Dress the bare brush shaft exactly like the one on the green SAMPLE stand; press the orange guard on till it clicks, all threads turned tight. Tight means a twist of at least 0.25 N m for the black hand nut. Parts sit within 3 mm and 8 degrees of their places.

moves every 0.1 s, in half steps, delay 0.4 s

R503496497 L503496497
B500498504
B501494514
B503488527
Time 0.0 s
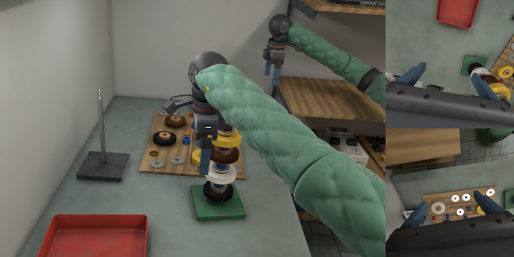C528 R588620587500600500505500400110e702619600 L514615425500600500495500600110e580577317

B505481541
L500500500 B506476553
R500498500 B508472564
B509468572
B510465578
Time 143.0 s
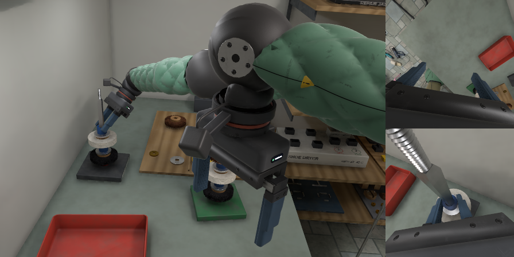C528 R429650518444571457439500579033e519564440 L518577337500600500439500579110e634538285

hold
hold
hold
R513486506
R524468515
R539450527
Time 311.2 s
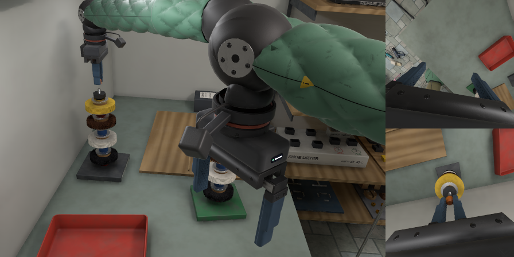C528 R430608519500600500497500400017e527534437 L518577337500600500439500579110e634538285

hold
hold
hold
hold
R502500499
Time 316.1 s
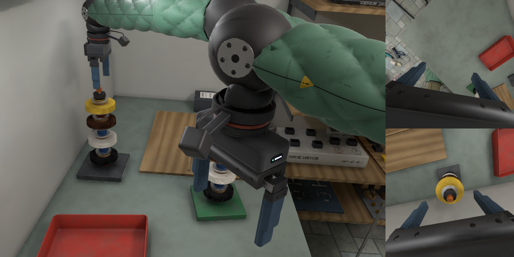C528 R434604518500600500498500400110e528532435 L518577337500600500439500579110e634538285

R590506473e531498443
R579504477e526502453
R566500482
R554500486
R538500489
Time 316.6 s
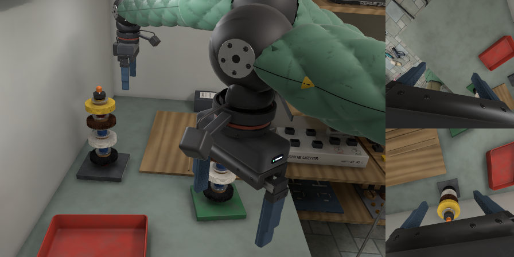C528 R461603510499600500497500400110e541522415 L518577337500600500439500579110e633538286

R528500495
R516498497
hold
hold
hold
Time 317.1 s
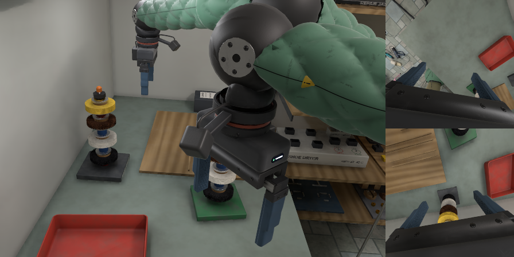C528 R472603506500600500497500400110e546520408 L518577337500600500439500579110e633538286

hold
hold
hold
hold
hold
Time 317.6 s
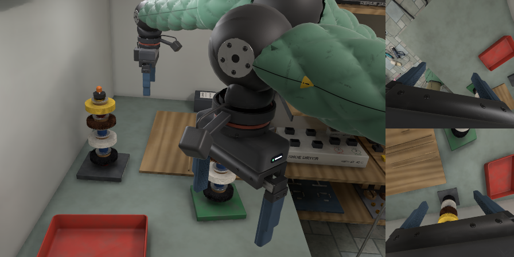C528 R473604506500600500497500400110e547520407 L518577337500600500439500579110e633538286

hold
hold
hold
hold
hold
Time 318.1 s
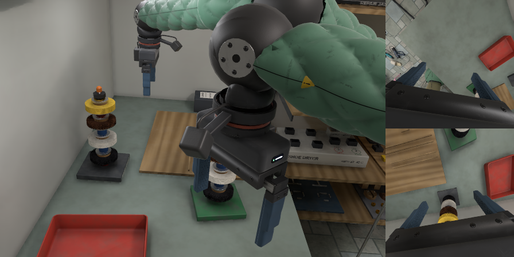C528 R473604506500600500497500400110e547520407 L518577337500600500439500579110e633538286

done
